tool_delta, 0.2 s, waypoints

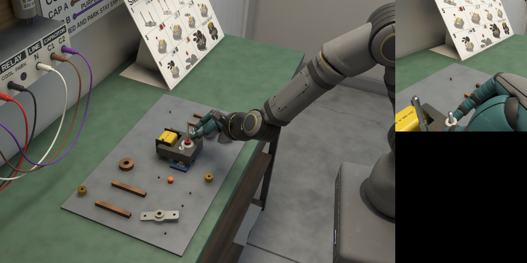R 16 684 829, -73 68 5, 7 1 100, 3, tips 13 28 105, 13 51 106, 6 37 56. Base. Camera 1608, 2 63 77, 100 -3 0

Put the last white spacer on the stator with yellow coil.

R500500500500501499506t500495500i500505500m500500501 B501501500
